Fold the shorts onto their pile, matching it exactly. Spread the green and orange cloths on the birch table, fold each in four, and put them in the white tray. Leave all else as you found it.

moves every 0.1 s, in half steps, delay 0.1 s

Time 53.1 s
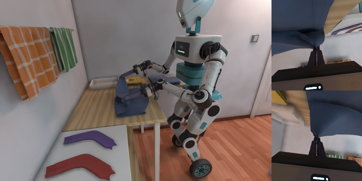C523 R466594554406531483517500402004e577600616 L478605465405527485516500401004e585587413

R506506502 L504504502500500502500
R500502500 L500502500
hold
hold
hold
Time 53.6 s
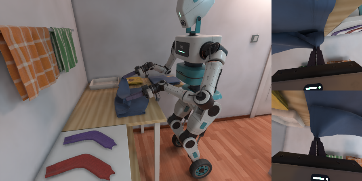C523 R469596555406531484517500401004e580601617 L479607465405526485516500401004e586587413

hold
hold
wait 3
R516512503 L508506502500502500500
R532524507 L514514503
R538524506e543502510 L518516503500502500500
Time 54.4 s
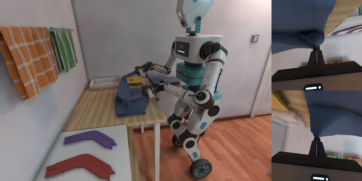C523 R470598555406531484517500401004e582601617 L480607465404526485515500401004e587587413

R538526506500502500500e540502508 L516514501500502500500
R536526506 L514514501500502500500
R534524506500502500500 L514514501500502500500
R532520507 L512512501500502500500
R530520505500502500500 L512512501500504500500
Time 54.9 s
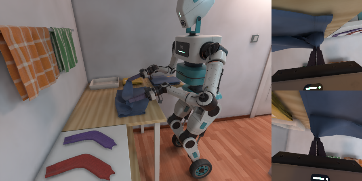C523 R480605557406531485516500401004e594602620 L484611466404526487513500401004e591589412

R530520505 L512512501e506494492
R528518505500502502500 L510512504500502498500
R526518507 L508510502
R526518505500502500500 L510512502500502498500
R526516505500502500500 L510510502500502498500
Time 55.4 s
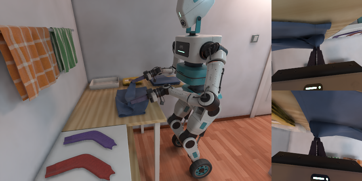C523 R488610558406530486515500401004e605601620 L487614466404527489511500401004e592588411

R526516503500502502500 L510510502500502498500
R524514505e530496497 L508510502500502498500
R524514505500502500500e526494499 L506508502500502498500
R522512503500504500500e528496495 L506508502500502498500
R520512503e528496491 L506508500500502498500
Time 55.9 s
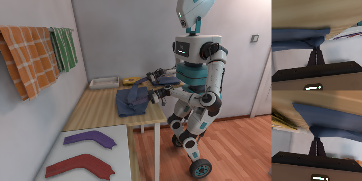C523 R495614560405530487513500401004e614600619 L490617467405528491509500400004e594589410

R512508501
hold
hold
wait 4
R500500500500500500526 L500500502500500500526
hold
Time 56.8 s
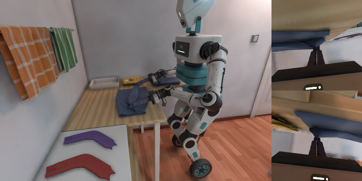C523 R498616560405530489512500401004e618600618 L490618467405529492509500400004e595588409

hold
hold
hold
hold
hold
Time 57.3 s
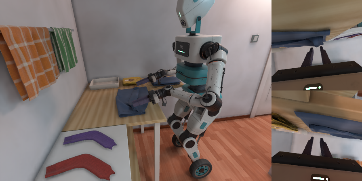C523 R498616560405530489512500401030e618600618 L490618467405529492509500400030e594588410

hold
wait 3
R524498501 L526498501
R550498500 L548498504502500498500
R556494499500500498500 L554496503
R548494500500500496500 L548494502500500496500
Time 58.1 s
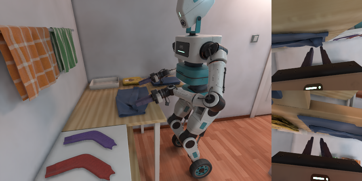C523 R505615560405530489512500401030e624598618 L497618468405530492509500400030e598588408

R540492498502500494500 L544492500500500492500e511490485
R538488496502500494500 L542488500501500488500
R532486495502500492500 L540482498501500486500
R520490495 L536480498499500486500
R508496498 L520488499500500490500
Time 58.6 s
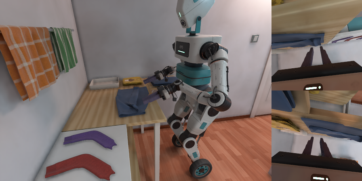C523 R516612559407536489512500401030e632593619 L509614468408539493508500400030e602586404

hold
hold
L500500500
R496500498500500498507e488504503 L498498500500500500507
R474498493500502496500e458526496 L482494503502496494500
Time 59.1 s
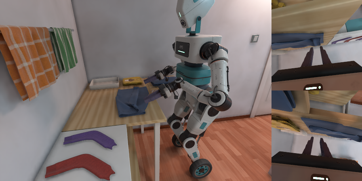C523 R516612559407536489512500401030e632593619 L511613467410542492508500400030e602585403

R451494486500504492514e429546481 L464490506501494488513
R443494483501502488500 L458490508501494486500
R445492483501502488507 L460490508501494484520
R449494484502502490500 L464492510501494484500
R453496484501504488506 L466494510503494484512
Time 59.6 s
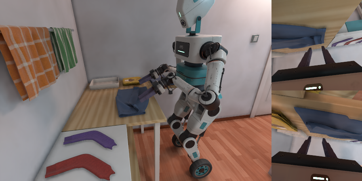C523 R503610555411544492509500400051e614603614 L501610469416553488514500401050e591586409

R457498484501504482500 L468496511503494480500e447492528
R461498484499504474507 L469498513505494476507e443488531
R463500484499504472500 L471500517505494474500
R465500482501504472507 L473500519505496474507
R467500481501506470500 L473498519507496474500
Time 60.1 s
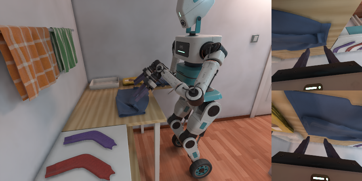C523 R492610550421562495505499400071e591610599 L493610473430570487519500402071e576584418

R471500481501506470507 L473498519507494474506
R475500485501506472500 L477500519505494474500
R477500487501504472506 L479500517505496476507
R481500487501504470500 L483500513505496476500
R485502489501506470507 L486504509505494474507
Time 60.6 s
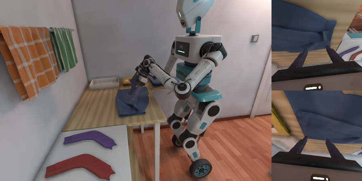C523 R484610546442581499500499400084e568607582 L486610478450586488524500403084e563580430

R490506490499506474500e445470481 L486506507507494476500
R492508490497506476507e424452552 L488508505507496478506
R496516494499508474500e420440578 L490514504507496478500
R498524500499508472506e440446551 L490520506507494478507
R498526496497508472500e459460522 L492524504507494478500
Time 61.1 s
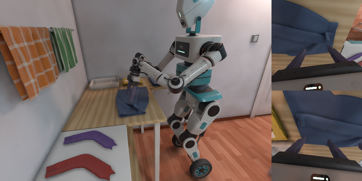C523 R482613543465594503493500400104e549595585 L483613480473596492529500404104e556574438

R498528496495508472507e470470505 L494528502507496478507
R500528498495506474500e476474501 L496526502507496478500
R502524498497506474507e478476499 L500524502507494478507
R502522498497504482500e484482499 L500522502505496484500
R502520498498502490506e492490504 L500522500504500492506
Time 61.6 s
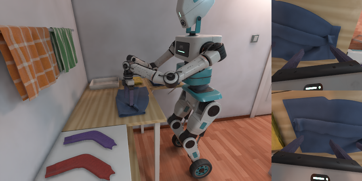C523 R482620543490599501486500401118e540586587 L482620481495600498533500406118e551569447

R502520500500500494500e496494508 L500520500502500496500
R500520500500500494500e496496506 L500520500502500496500
R498512500e498498504 L500512500502500496500
R500504500
hold
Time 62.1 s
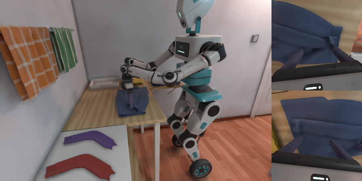C523 R482625543495600501486500401124e538584588 L482625481500600500533500406124e550568449

hold
R498508500 L490508498
R498516500e500496510 L484516497
R498518500e499494514 L488518499
R498516502e501498512 L496518500
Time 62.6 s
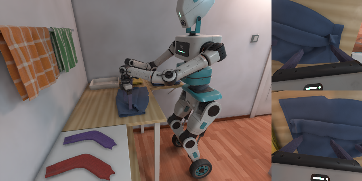C523 R482627543495600501486500401124e538584589 L480627480500600500533500406124e549567451

R500516500e502502506 L500516500
R502512500 L500512500
R502506500 L502506500500502502500
R504502500500498502500 L506502502
R510500500 L510500500500502500500
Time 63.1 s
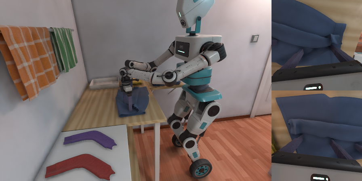C523 R482630543495600501486500401124e538584591 L480630481499600500532501405124e549568451

R514500499500498502500 L514500497500504500500
R518500499 L520500497500504500500
R522500499500498502500e507502520 L526500499500504500500
R526498499e503496530 L530500501
R530498499500500502500e503494530 L534502500498504500500
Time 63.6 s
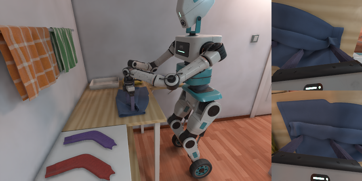C523 R487630542492600501488500401124e540586594 L485630480499600500529501404124e552572447

R534498498500498502500e503492530 L536500498
R538498500500498502500e503492532 L540498498500504500500
R542498500e503492532 L544500498
R540498498500498500500e503490526 L542500498500502500500
R524500499e503492516 L526500499
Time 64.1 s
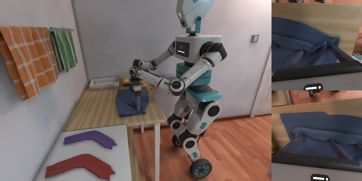C523 R497630542490599501489500401124e541584602 L496630480497600500527500404124e558579440

hold
hold
L500500502
hold
hold
hold
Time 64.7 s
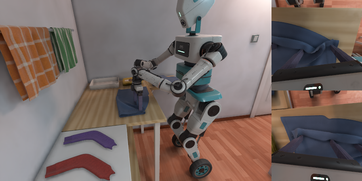C523 R499630542490600501490500401124e542583604 L499630480498600500526500404124e560581439

R512498499500500502500e498494510 L506500496502510500500
R524496499500500504500e497486520 L512500491502520502500
R528496499e499486520 L514500489502522502500
R528498499500498502500e501490516 L514502491502520502500
R526498499500498502500e501492514 L514502491502520502500
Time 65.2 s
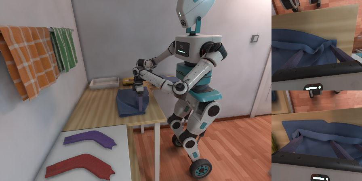C523 R504629542488599501490500401124e541581607 L501630478496600502513502401124e562581436

R524496499500498502500e501492512 L514500491502520500500
R522496499500498502500 L514500489502518500500
R522496499 L514500491502516500500
R522496499500498500500e500498506 L514500491502516500500
R520496499500496500500e496490508 L512500491502516502500
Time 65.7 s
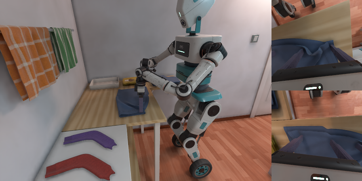C523 R511628542486599501492500400124e542580610 L505630476496600504495504400124e565582430

R520496499e496488508 L512500489502516502500
R520496499500498500500e496490508 L512498489502516500500
R518496499500498502500e498494506 L512498491502514500500
R516496501 L510498492502514500500
hold
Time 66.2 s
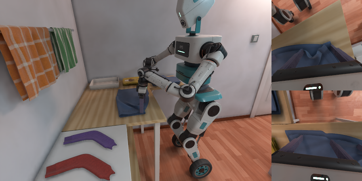C523 R516627541484599501494500400124e541577613 L508629474495600507480506402124e568582425

R502500500 L502500498500502500500
hold
hold
R512492499500498500495e494490502 L506484502496506500494e489478488
R524486499500498502489e488480507 L510466504492512498490e479460483
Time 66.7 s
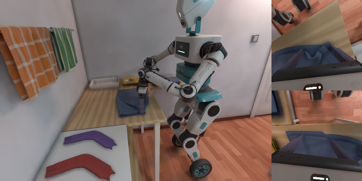C523 R517626542485599501494500400124e542577613 L509629473496600507477506403124e569582424

R524484499e488478505 L508462504492514498489e475458487
R518482499500502502483e490482502 L504470506494514498483e478462493
R512482499500504502500e490484500 L498476510496520498500e478462495
R508482502500506502495e488484499 L493480514498528498495e478462501
R504482502500506500500e488482499 L485484521498530498500e476470511
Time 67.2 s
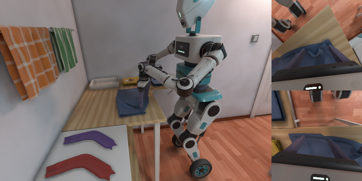C523 R522622541482598501493500400101e539572614 L510620475497600501461500408101e563571421

R502480502500506500494e490482496 L479484525500530498494
R502480502500508502500e490484496 L475486527500530498500
R504480500500508502494e488480497 L473488527498530500495
R502480500500506502500e488480497 L473490527498530500500
R500482502500506502495e490480496 L473490527500530498494
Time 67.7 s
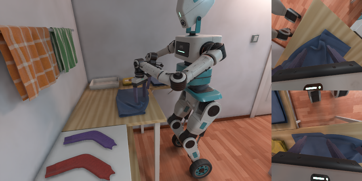C523 R523616542480598502486500401090e536567613 L503616482498600500435499424091e556565427

R500484502500508500500e490480496 L475494525500530498500
R500482500500508500494e490482496 L477496521500530500494
R500484500500506500500e490480496 L479498519500528500500
R500484500500506500494e490478498 L481502517500526500495
R500486502500506500500e492478498 L483506515500524502500
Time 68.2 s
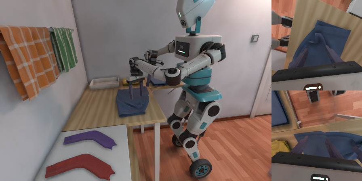C523 R523611542480598504479500402072e533562613 L497615488500600500417501445073e550561436

R498486502500506500495e494482498 L485506515500524502494
R498486502500506500500e494482498 L485510515500524500500
R498486502500506500494e492476500 L485512513500524500494
R496488502500506500500e494478500 L487514513500526502500
R496488502500506500495e496482500 L489516513500526502495
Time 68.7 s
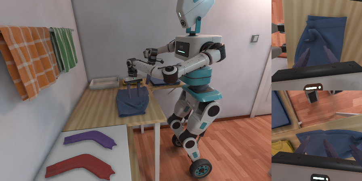C523 R523607542480598505473500404062e531556613 L493618492500600500406500466062e548559441

R496488502500506500500e494478500 L488520511500524500500
R496488502500506500500e494478500 L488520509500522500500
L492512504500514500500
R498498500
L500500500
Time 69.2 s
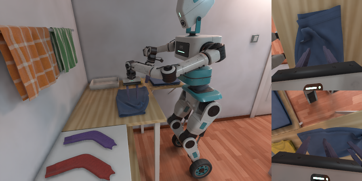C523 R522605543480598506469500405057e529551613 L490622494500600500401500485057e547559445

R500500500
L502502502500500500494
L509510512500502500500
L515518521500504500500
L515522521500504500500
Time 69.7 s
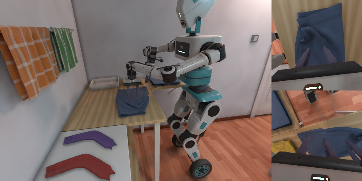C523 R522605543480598506469500405057e529551613 L491624496500600500401500486057e547560445

L513520513500504500500
L508518506
L504518500
L502516496
L502512494
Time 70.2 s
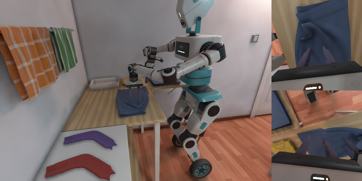C523 R522605543480598506469500405057e529551613 L494629499500600500401500488051e548563446

L502506494
L502500492
L502498490
L503500488
L503500484
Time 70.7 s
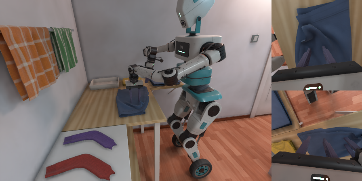C523 R522605543480598506469500405057e529551613 L494630496500600500401500488051e549564444

L503500480
L505500478
L505500476
L505502472
L505502470
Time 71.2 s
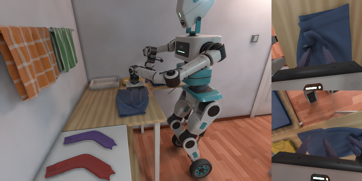C523 R522605543480598506469500405057e529551613 L495630490500600500401500488051e550565439

L505500468
L504500464
L504500462
L506500460
L506500456
